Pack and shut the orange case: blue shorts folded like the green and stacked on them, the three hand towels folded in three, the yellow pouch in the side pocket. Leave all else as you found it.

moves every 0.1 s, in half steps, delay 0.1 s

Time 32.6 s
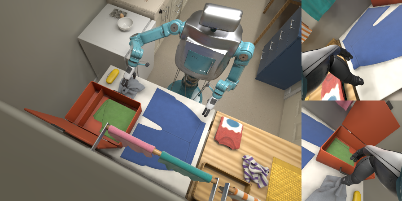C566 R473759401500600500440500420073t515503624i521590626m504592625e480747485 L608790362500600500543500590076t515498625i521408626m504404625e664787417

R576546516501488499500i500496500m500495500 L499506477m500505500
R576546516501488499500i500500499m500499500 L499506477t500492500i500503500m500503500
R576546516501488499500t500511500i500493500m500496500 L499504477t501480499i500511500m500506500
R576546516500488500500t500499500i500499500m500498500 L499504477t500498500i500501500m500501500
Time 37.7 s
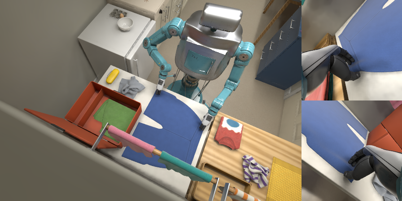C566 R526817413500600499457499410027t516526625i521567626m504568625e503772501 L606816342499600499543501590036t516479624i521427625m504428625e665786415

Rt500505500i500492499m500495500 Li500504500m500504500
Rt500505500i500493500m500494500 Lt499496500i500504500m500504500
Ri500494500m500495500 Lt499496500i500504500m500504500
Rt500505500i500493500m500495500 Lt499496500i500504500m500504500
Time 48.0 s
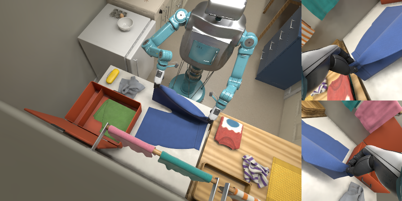C566 R517756390500600501457501410000t516538625i522552626m505553625e503745467 L608785341500600500543500590002t515462625i521446626m505445625e663772408

R474506443 L488502475
R473508441 L488502475
R473508441 L488502475
R474508446 L489504476
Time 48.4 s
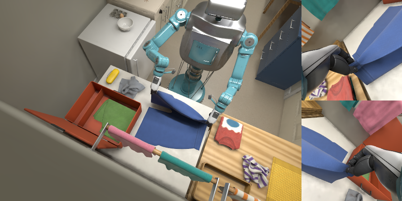C566 R512757378500600501457501410000t516538625i522552626m505553625e506742461 L606786336500600500543500590002t515462625i521446626m505445625e660769405

R483504465 L494502486
hold
L500498500
hold
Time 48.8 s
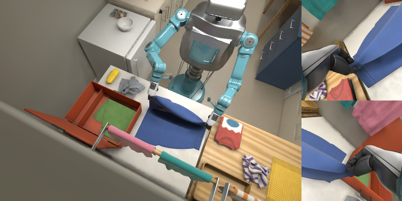C566 R509758372500600501457500410000t516538625i522552626m505553625e507740459 L605786333500600500543500590002t515462625i521446626m505445625e659768404

hold
hold
hold
hold
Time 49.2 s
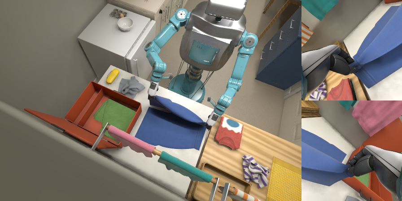C566 R509758372500600500457500410000t516538625i522552626m505553625e507741459 L605786333500600500543500590002t515462625i521446626m505445625e659768404

hold
hold
hold
hold
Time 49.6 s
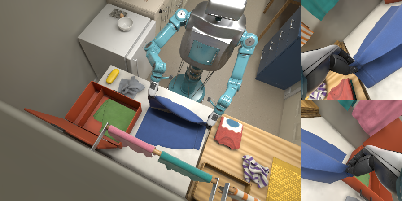C566 R509758372500600500457500410000t516538625i522552626m505553625e507741459 L605786333500600500543500590002t515462625i521446626m505445625e659768404

hold
hold
hold
hold
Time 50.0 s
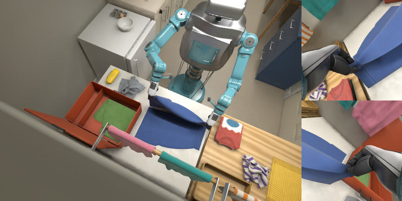C566 R509758372500600500457500410000t516538625i522552626m505553625e507741459 L605786333500600500543500590002t515462625i521446626m505445625e659768404

hold
hold
hold
hold
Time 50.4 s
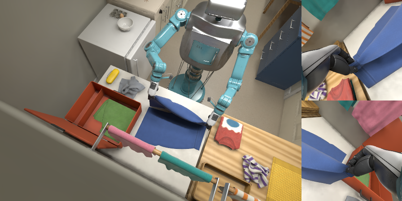C566 R509758372500600500457500410000t516538625i522552626m505553625e507741459 L605786333500600500543500590002t515462625i521446626m505445625e659768404

hold
hold
hold
hold
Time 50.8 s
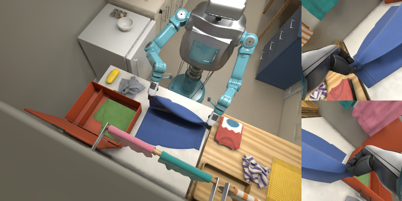C566 R509758372500600500457500410000t516538625i522552626m505553625e507741459 L605786333500600500543500590002t515462625i521446626m505445625e659768404

R500500503 L500500503 B502500500
R503500506 L503500506 B503500500
R503500508 L504500507 B504500500
R505500510 L506500511 B505500500
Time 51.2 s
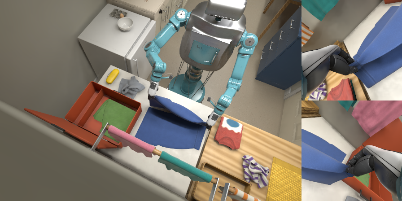C566 R509758372500600500457500410000t516538625i522552626m505553625e507741458 L605786333500600500543500590002t515462625i521446626m505445625e659769404

R506498514 L506500514 B507500500
R508500515 L508502515 B508500500
R506500517 L508500515 B509500500
R509500520 L511500518 B511500500
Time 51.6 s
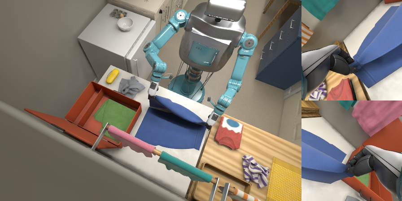C566 R509758372500600500457500410000t516538625i522552626m505553625e504743457 L605786333500600500543500590002t515462625i521446626m505445625e659771402

R511500521 L512500522 B512500500
R512500522 L512500522 B512500500
R512500525 L512500525 B513500500
R514500529 L514500526 B514500500
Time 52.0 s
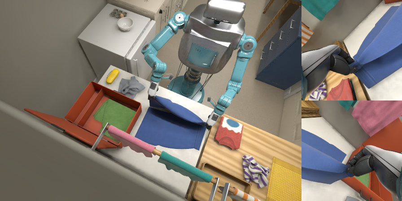C566 R509758372500600500457500410000t516538625i522552626m505553625e501744455 L605786333500600500543500590002t515462625i521446626m505445625e660773400

R512500528 L512500528 B515500500
R514500529 L514500529 B516499500
R515498531 L515500531 B516499501
R514500532e489504517 L515500531 B516500501
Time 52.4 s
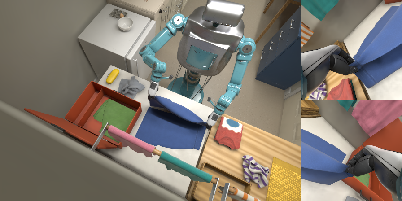C566 R509758372499600500457500410000t516538625i522552626m505553625e496747452 L605786333500600500543501590002t515462625i521446626m505445625e660776398

R515498531e489502517 L517500532 B517500500
R515500531 L517500532 B517500500
R515500531 L515500531 B517500500
R514500532 L515500531 B516500500
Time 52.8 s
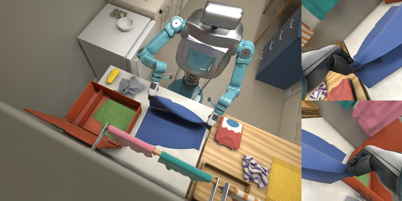C566 R509758372500600500457500410000t516538625i522552626m505553625e491748449 L605786333500600500543500590002t515462625i521446626m505445625e661778395

R515498531 L515500531 B516500500
R515500531 L515500531 B516500500
R514500529 L514500529 B516500500
R512500528 L514500526 B515500500
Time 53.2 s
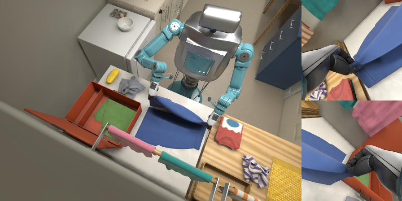C566 R509758372500600500457500410000t516538625i522552626m505553625e487749446 L605786333500600500543500590002t515462625i521446626m505445625e661780393

R514500526 L514500526 B514500500
R514500526 L512500525 B513500500
R511500524 L511500524 B512500500
R511500521 L509500522 B511499500
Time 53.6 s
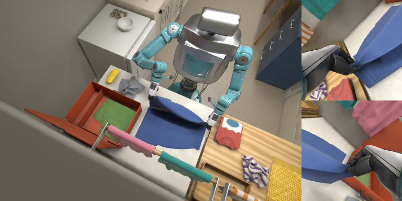C566 R509758372500600500457500410000t516538625i522552626m505553625e484750443 L605786333500600500543500590002t515462625i521446626m505445625e661781391

R509498520 L509500520 B511499500
R508498518 L509500517 B509500500
R506500514 L508500515 B508500500
R507500512 L507500512 B507500500
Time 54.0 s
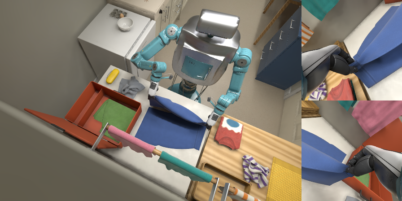C566 R509758372500600500457500410000t516538625i522552626m505553625e482751441 L605786333500600500543500590002t515462625i521446626m505445625e661782390

R503500511 L505498510 B505500500
R502500507 L503500506 B504500500
R503498506 L503500506
hold
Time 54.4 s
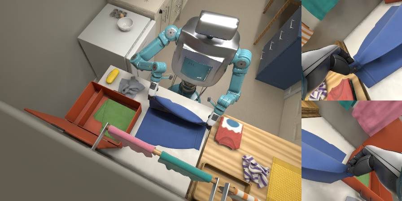C566 R509758372500600500457500410000t516538625i522552626m505553625e481751440 L605786333500600500543500590002t515462625i521446626m505445625e661783389

R501500501
hold
hold
hold
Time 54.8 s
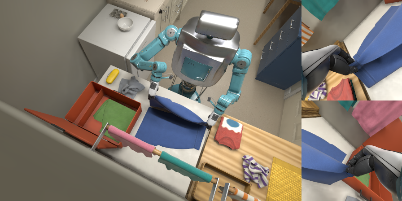C566 R509758372500600500457500410000t516538625i522552626m505553625e481751440 L605786334500600500543500590002t515462625i521446626m505445625e661783390

hold
R491510480e494490500 L497504492
R482518461e490484499 L492510482
R476524450e494488495 L489514476
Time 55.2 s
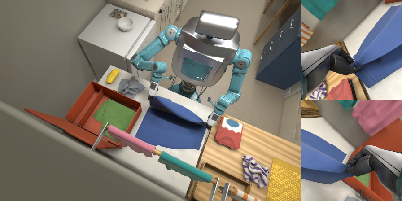C566 R508759370500600500457500410000t516538625i522552626m505553625e481750439 L604787332500600500543500590002t515462625i521446626m505445625e660782389

R477524448e501496490 L491514478
R479522450 L491512478
R479522450 L491512478
R479524450 L491512478
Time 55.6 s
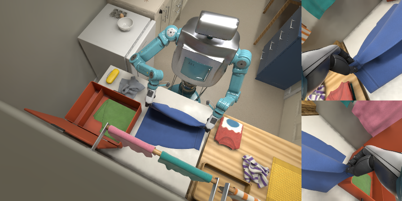C566 R503764359500600501457501410000t516538625i522552626m505553625e482749436 L602789328500600500543500590002t515462625i521446626m505445625e659782387

R477524451 L491512478
R480528457 L491512480
R483532462 L492514482
R486536465e518514489 L494514483
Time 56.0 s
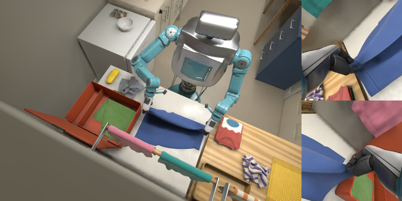C566 R499770349500600501457501410000t516538625i522552626m505553625e484750433 L600792323500600500543500590002t515462625i521446626m505445625e657782386

R485536464e519514488 L494514483
R485536464 L494514483
R485536464 L494514483
R486534465 L494514483
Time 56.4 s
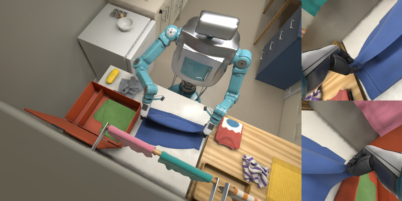C566 R496777342500600501457501410000t516538625i522552626m505553625e488752430 L599795320500600500543500590002t515462625i521446626m505445625e656781385

R485534467 L495516485
R486536471 L497514486
R491538475 L495514487
R492540479 L495512487
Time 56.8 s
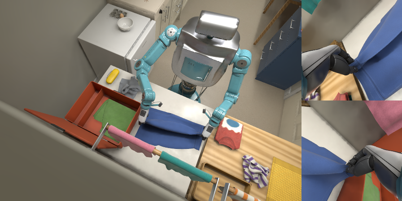C566 R493785335500600501457500410000t516538625i522552626m505553625e491753427 L598798316500600500543500590002t515462625i521446626m505445625e655781384

R491540478 L497512489
R491538478 L497512489
R491538478 L495514490
R489538479 L497514489
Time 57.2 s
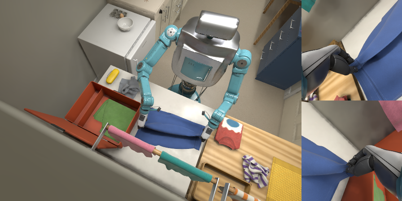C566 R491793331500600501457500410000t516538625i522552626m505553625e494754424 L597801314500600500543500590002t515462625i521446626m505445625e655781384

R491536480 L497512489
R495522487
L499502499
hold
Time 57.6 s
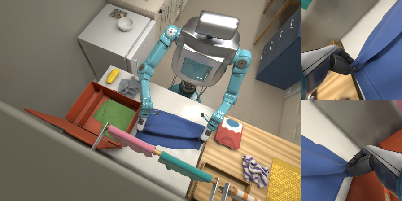C566 R490799327500600500457500410000t516538625i522552626m505553625e497754422 L596803312500600500543500590002t515462625i521446626m505445625e654780383

hold
hold
hold
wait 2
R505482513 L501498501
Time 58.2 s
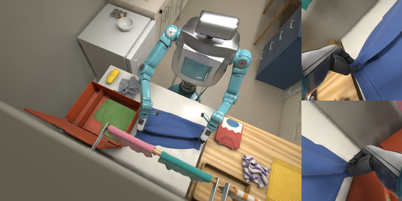C566 R490799327500600500457500410000t516538625i522552626m505553625e497754422 L596803312500600500543500590002t515462625i521446626m505445625e654781383

R511464524 L503494503
R514454529 L502492504
R514454529 L502492504
R514454529 L503492503
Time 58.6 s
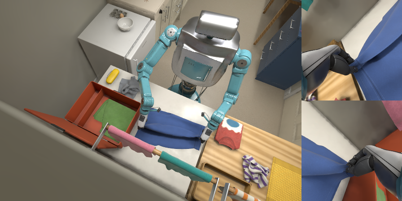C566 R493791333500600500457500410000t516538625i522552626m505553625e493754426 L597802313500600500543500590002t515462625i521446626m505445625e654781383

R514454529 L503492503
R515454531 L502492504
R515456531e479490513 L502494504
R517462532 L503494506
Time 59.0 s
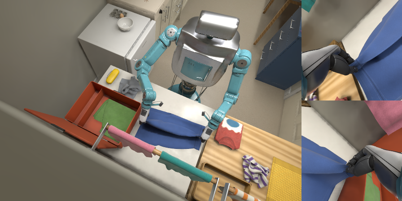C566 R496781339500600500457500410000t516538625i522552626m505553625e489753429 L597800314500600500543500590002t515462625i521446626m505445625e655781383

R515470533 L503494506
R517472538 L503492506
R517474538 L503492506
R518474536 L503494506
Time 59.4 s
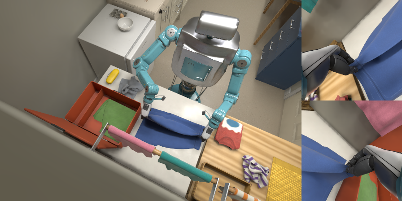C566 R499775346500600500457499410000t516538625i522552626m505553625e486753433 L598799315500600500543500590002t515462625i521446626m505445625e655781383

R518474536 L503494506
R517474538 L503494506
R517474538 L503492506
R515474536 L503494506
